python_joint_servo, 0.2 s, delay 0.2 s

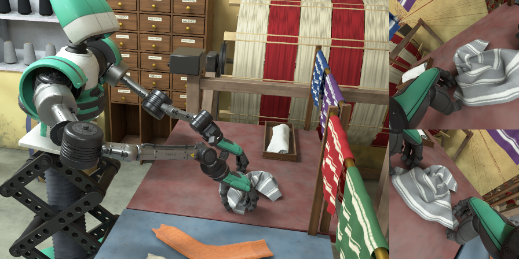R joints 82 59 -87 90 69 -39 18, 616 -265 816, 5 2 -100, 94 33 6, 42, tips 15 21 124, 21 76 125, 4 79 125, -13 80 122, -27 82 109. L joints 62 -2 -60 71 7 -88 69, 600 -63 815, 4 2 -100, -97 -25 -4, 43, tips 15 -20 124, 21 -76 125, 4 -79 125, -13 -77 122, -28 -79 110. Torso joints 211. Base. Camera 563 -1357 1513, -7 92 -39, 100 9 3
right.servo_j([1.434, 1.036, -1.517, 1.566, 1.208, -0.686, 0.320])
right.gripper.move(0.042)
right.move_thumb(0.015, 0.021, 0.124)
right.move_index(0.021, 0.076, 0.125)
right.move_middle(0.004, 0.079, 0.125)
right.move_ring(-0.013, 0.080, 0.122)
right.move_little(-0.027, 0.082, 0.109)
left.servo_j([1.090, -0.030, -1.052, 1.240, 0.121, -1.540, 1.205])
left.gripper.move(0.043)
left.move_thumb(0.015, -0.020, 0.124)
left.move_index(0.021, -0.076, 0.125)
left.move_middle(0.004, -0.079, 0.125)
left.move_ring(-0.013, -0.077, 0.122)
left.move_little(-0.028, -0.079, 0.110)
torso.move(0.211)
base.move(0.000, 0.000, 0.000)

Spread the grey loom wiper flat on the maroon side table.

right.servo_j([1.431, 1.033, -1.519, 1.561, 1.205, -0.678, 0.321])
right.gripper.move(0.029)
right.move_thumb(0.016, 0.029, 0.123)
right.move_index(0.021, 0.072, 0.125)
right.move_middle(0.004, 0.075, 0.125)
right.move_ring(-0.013, 0.070, 0.122)
right.move_little(-0.027, 0.072, 0.109)
left.servo_j([1.089, -0.030, -1.057, 1.233, 0.114, -1.532, 1.208])
left.gripper.move(0.027)
left.move_thumb(0.015, -0.030, 0.123)
left.move_index(0.021, -0.071, 0.125)
left.move_middle(0.004, -0.074, 0.124)
left.move_ring(-0.013, -0.071, 0.122)
left.move_little(-0.028, -0.074, 0.110)
